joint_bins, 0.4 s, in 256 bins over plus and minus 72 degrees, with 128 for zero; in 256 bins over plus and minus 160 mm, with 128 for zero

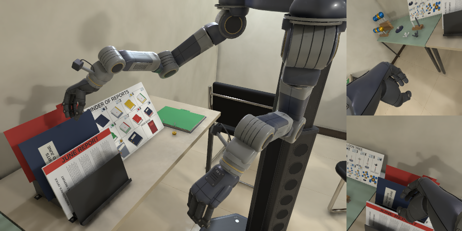R joints 12 59 -56 67 11 -78 93, 689 -91 360, 30 30 -91, 71 -71 0, 22, tips 15 28 125, 21 65 125, 4 66 125, -13 66 122, -27 68 110. L joints 55 -19 -23 125 5 -72 -20, 351 302 242, 0 0 -100, -97 -26 0, 20, tips 15 -29 124, 21 -64 126, 4 -64 125, -12 -65 122, -28 -67 109. Torso joints 761. Base. Camera 520 697 739, -20 -86 -47, -97 23 -1

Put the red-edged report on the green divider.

128 124 127 125 125 134 129 59 128 128 128 128 128 128 128 128 128 128 128 128 128 128 128 128 128 128 128 128 128 128 52 128 128 128 128 128 128 128 128 128 128 128 128 128 128 128 128 128 128 128
